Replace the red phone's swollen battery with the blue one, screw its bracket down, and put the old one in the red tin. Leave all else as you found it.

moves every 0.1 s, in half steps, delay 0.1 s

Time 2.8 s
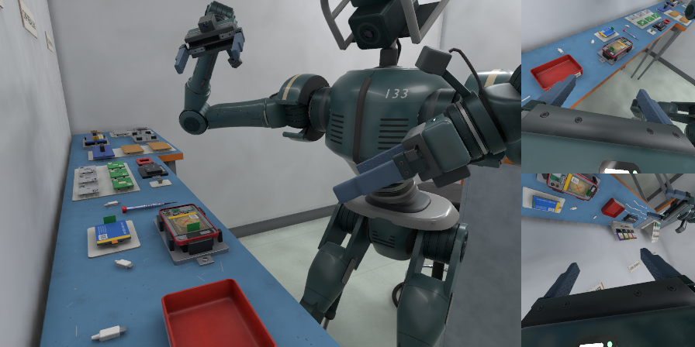C517 R473495426496549413597480485110e450531506 L528535353423553536545504589110e632549341

hold
R500496500 L500496500
R500484500e500484500 L500484500e500484500
R500468500e500468502 L500468500e500468500
R500454500e500456498 L500454500e498458500
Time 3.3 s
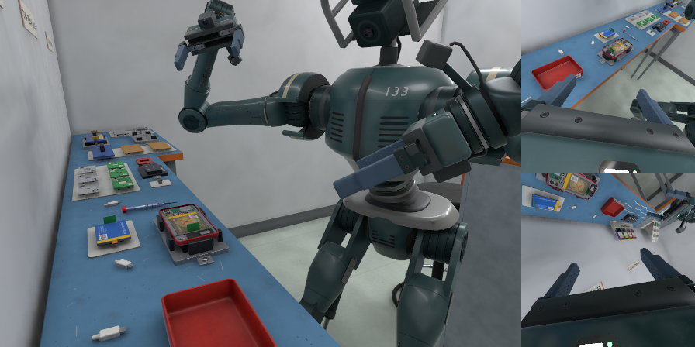C517 R473492426496549413597480485110e450530506 L528533353423553536545504589110e631548341

R500446500e498448492 L500448500e496452498
R500448500e498450494 L500448500e498452498
R500458500e500458500 L500458500e500456500
R500460500e500460502 L500460500e502458500
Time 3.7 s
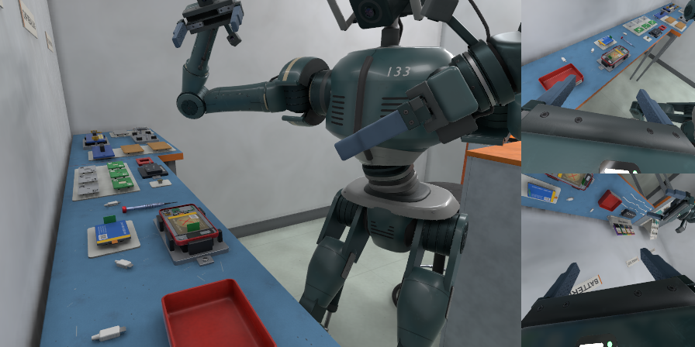C517 R473481426496549413597480485110e450519505 L528522353423553536545504589110e631538340

R500462500e500460502 L500462500e502460500
R500464500e500462502 L500462500e500462500
R500462500e500462500 L500462500e500462500
R500462500e500462500 L500464500e500464502
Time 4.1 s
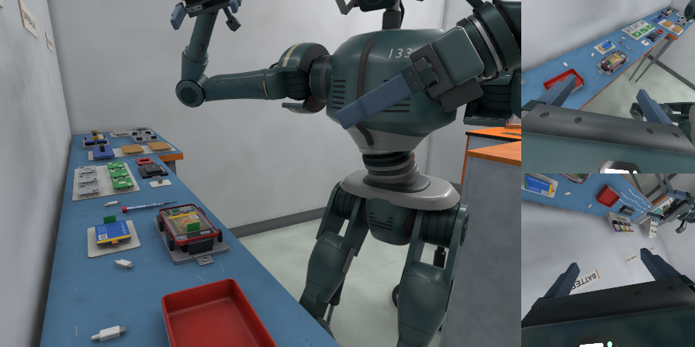C517 R473473426496549413597480485110e450511505 L528513353423553536545504589110e631529340

R500474500e502470508 L500474500e506466504
R500490500e504484508 L500488500
R500498500
hold
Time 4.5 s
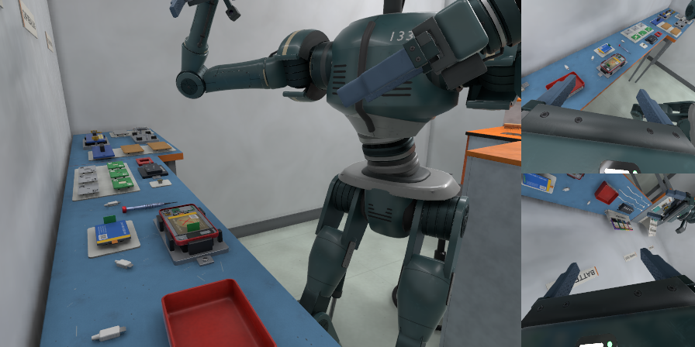C517 R473468426496549413597480485110e450505506 L528509353423553536545504589110e632522341

hold
hold
B500500499
B502499491
B506497476
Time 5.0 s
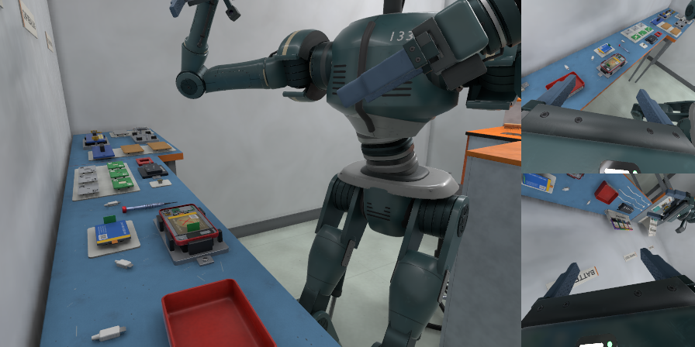C517 R473468426496549413597480484110e450505506 L528509353423553536545504589110e632522341

B510494459
B513492446
B515491437
B515491433
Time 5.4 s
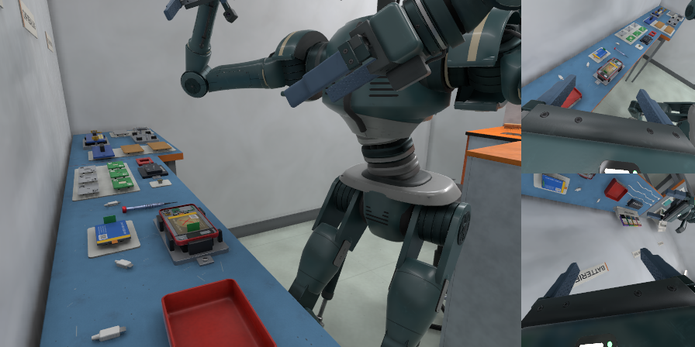C517 R466468436487549414594480474110e452505519 L513509358428553545554504584110e614522334

B515491434
B514492440
B511494450
B508496464
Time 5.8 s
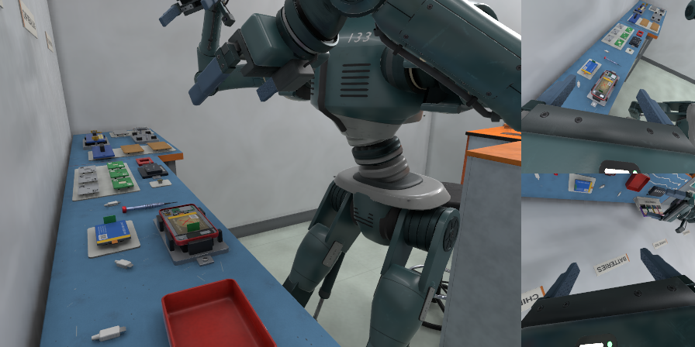C517 R456468456470549418588480456110e459505540 L487509370438553558570504572110e582522327

B504498482
hold
hold
hold
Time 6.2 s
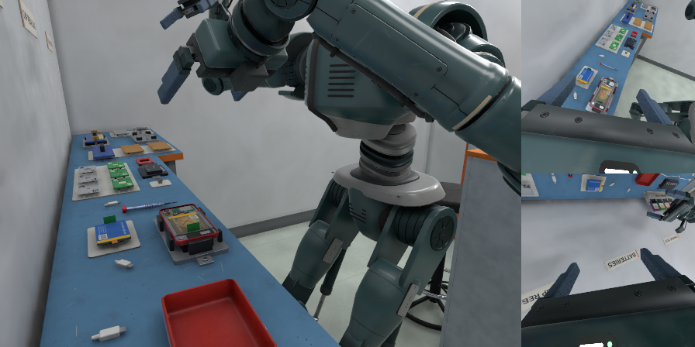C517 R454468463465549420584480450110e462505547 L479509376442553562574504567110e571522326

hold
R498502500500498500460 L498502502500498500460
R496510502502492502460 L492508514500492496460
R490522506504484504460 L485516530500484492460
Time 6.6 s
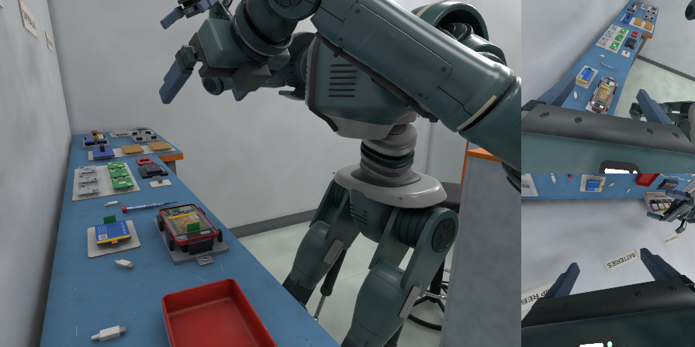C517 R454469463466549420585480451101e463506547 L479509376441553561573504568105e571522326

R478538513508470506460 L471530553498470486460
R472552517510456508460 L464544571498458482460
R469560519510450510460 L460548581497452480460
R469562521512450512465 L460546581497450480467
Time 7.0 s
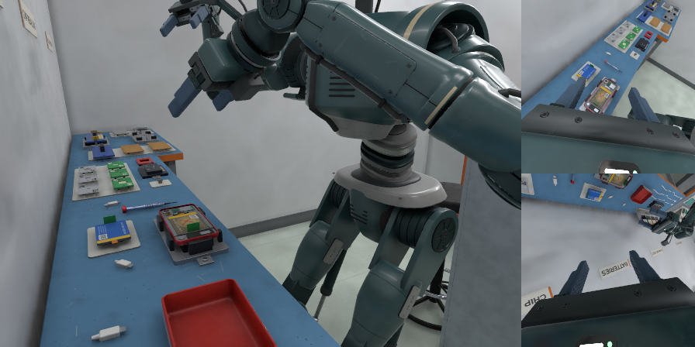C517 R450476465480552417594486469070e465513548 L473515386435559548558499581073e564522327

R469562521512450512500 L460546579497450480500
R469562521512450510500e504512500 L460546579497450480500
R469562523512450510500e506490514 L460546579497450480500
R471558525512454512500e502480512 L462546581498450482500
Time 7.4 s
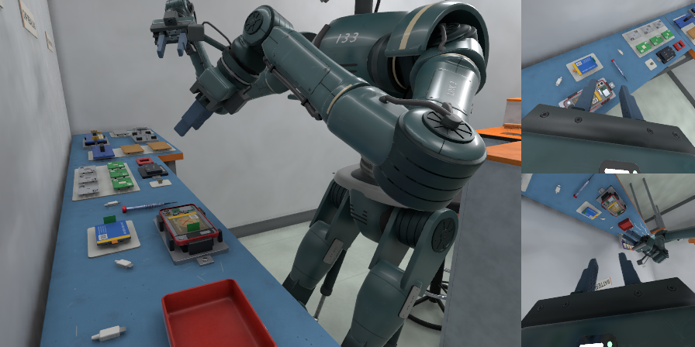C517 R443490470507558419600495505035e466521546 L464526403432570522525494597040e539523337

R477544519508464510500e498480508 L466546583498450482500e393490607
R484528510506476506500e498482506 L466548583499450480500e405464601
R494512506e498488504 L466548581499450480500e417442600
R498504502 L468548577497452480500e429436604
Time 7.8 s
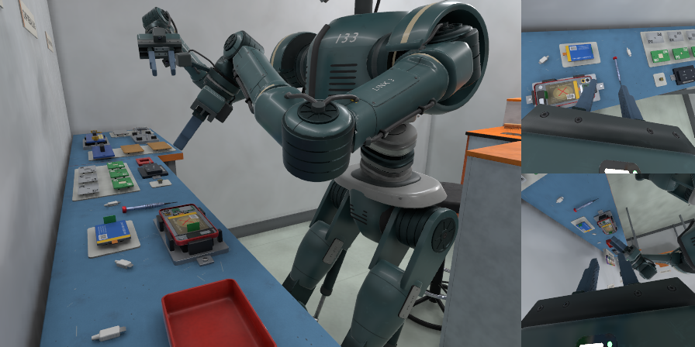C517 R438499474525565428595499532035e466517548 L456536421440580496487495599040e515520359

R500502500500500500500 L470556565498460484500e449444591
R500500500 L469566547500470488500e470470571
L471580521502482492500
L472586503502492496500
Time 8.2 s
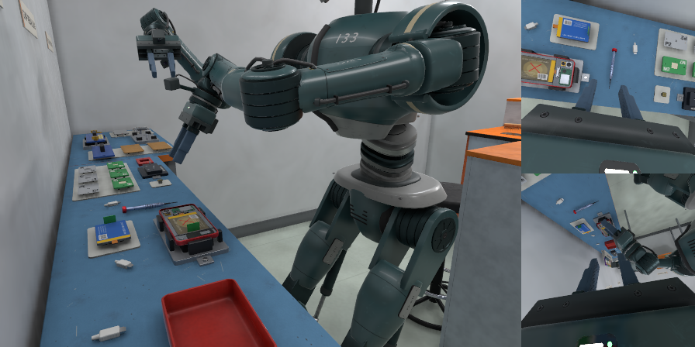C517 R438500474525565428594500533035e466516548 L449548435453586478457500590040e503509378

L478572493
L486548494
L494526496
hold
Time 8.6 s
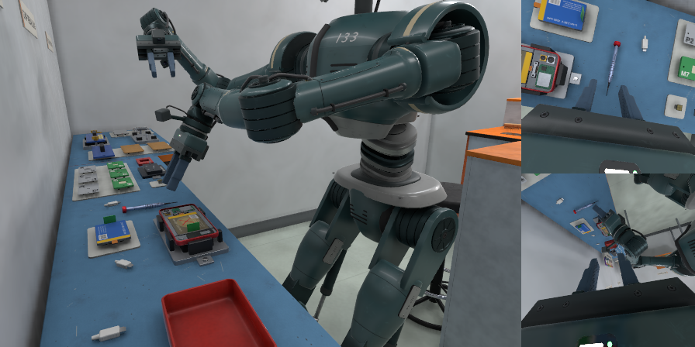C517 R438500474525565428594500533035e466516548 L445563435456587476454501589040e504515381

hold
hold
hold
L498508502500500500476
L496518502
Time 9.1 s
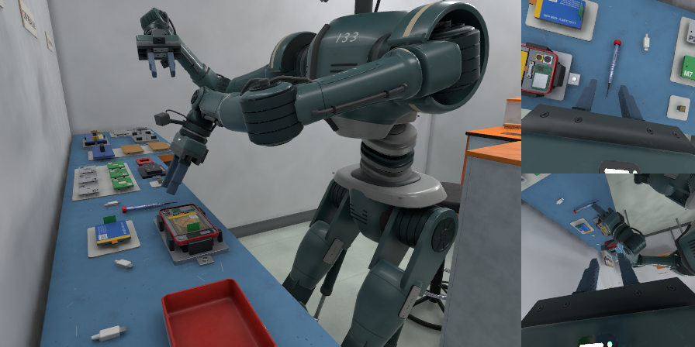C517 R438500474525565428594500533035e466516548 L444564434456587477454500589040e504516381

L494526504
L494530504
L498524502
L500516500
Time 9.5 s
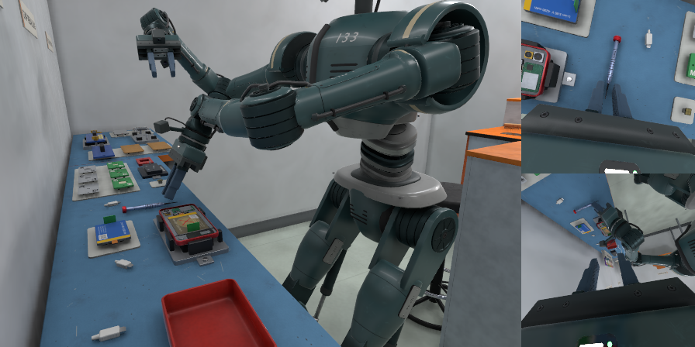C517 R438500474525565428594500533035e466516548 L443569435456587477454500589016e504518383

hold
hold
hold
L500500500
L500504500
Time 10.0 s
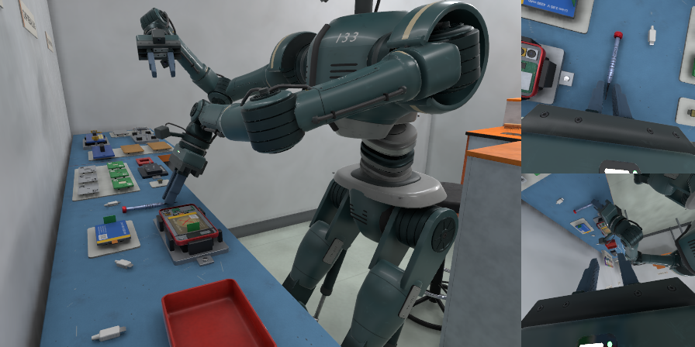C517 R438500474525565428594500533035e466516548 L443571435456587477454500589016e504519383

L500506500
L500506500
L500504500
L500504500
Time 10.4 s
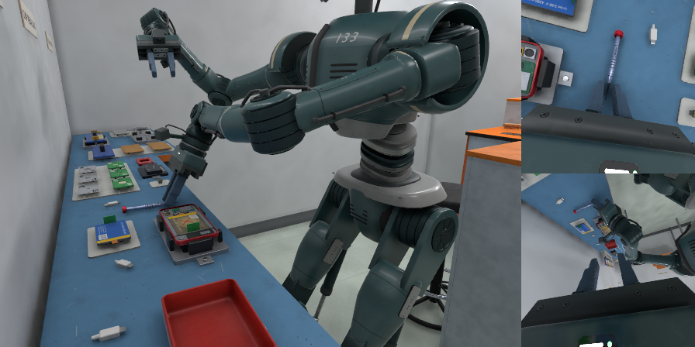C517 R438500474525565428594500533035e466516548 L443572435456587477454500589016e505520383

L500506500
L500500500
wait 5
L500500500500500500484
hold
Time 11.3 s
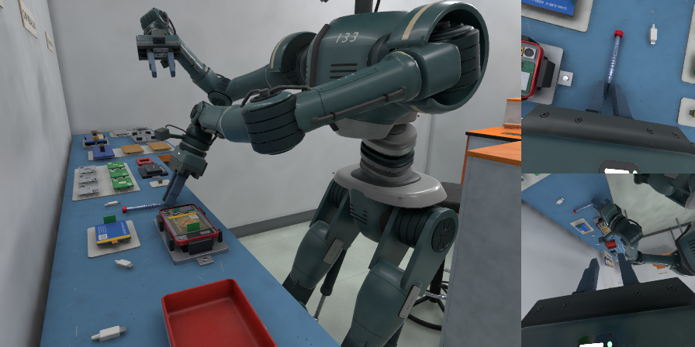C517 R438500474525565428594500533035e466516548 L443572435456587477454500589016e505520383

hold
hold
hold
hold
L500494500
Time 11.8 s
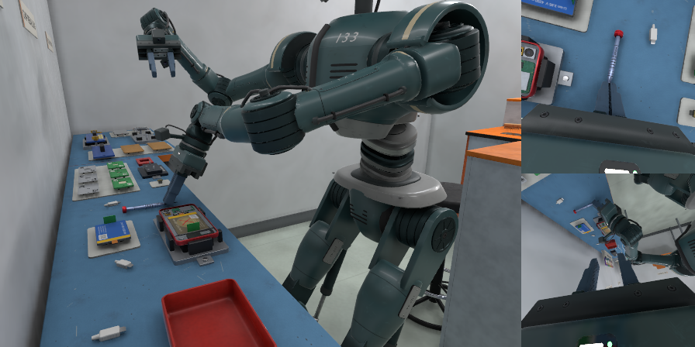C517 R438500474525565428594500533035e466516548 L443572435456587477454500589002e505520383

L500484500
L500462498
L500440498500500502500
L502428496502508504500
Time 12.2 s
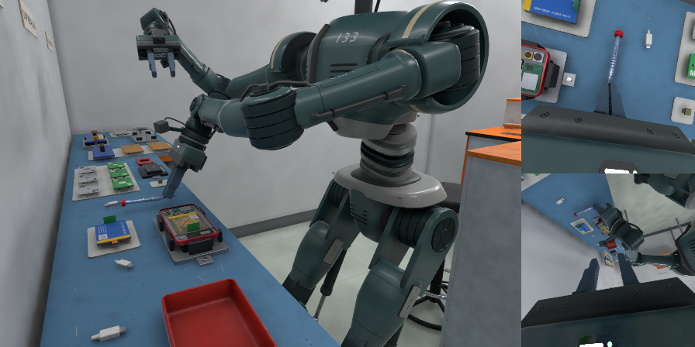C517 R438500474525565428594500533035e466516548 L443567435456587477454500589002e504518382

L506426492504520508500
L509440482506536516500
L513454478509548522500
R502500494 L515462476511554524500
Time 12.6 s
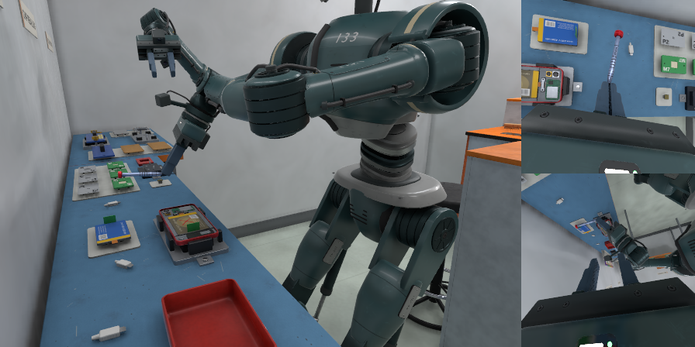C517 R438500474525565428594500533035e466516548 L445553432445583490473494596002e505512373

R506502488e502492506 L517462476511556524500
R509502480e502486508 L519464475511558524500
R513502472e498492500 L519462475511556524500
R519504457 L521462475511556524500
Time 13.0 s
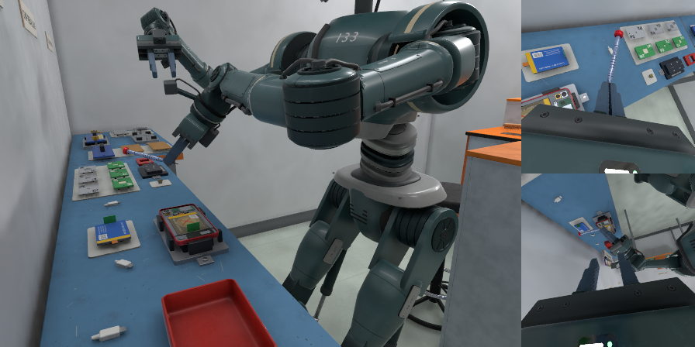C517 R439500471525565428594500533035e466515549 L449544427433571522517485598002e518511351

R521506449 L521462477509556524500
R523506447 L523464477509556524500
R523506447 L523464477511554522500
R523506449 L521466477511548522500
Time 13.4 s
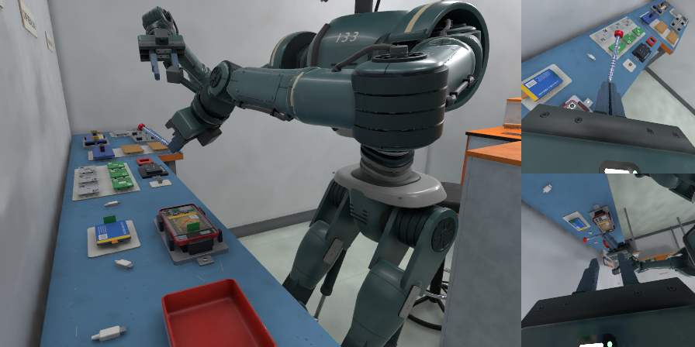C517 R444501460525565428594500533035e464516545 L454536422438557554557486581002e534509336

R521506453 L517466480509542522500
R519506455 L519468479507542520500e532542491
R521506451 L523468477507548520500e524564501
R524506443 L527468477509552522500e512556508
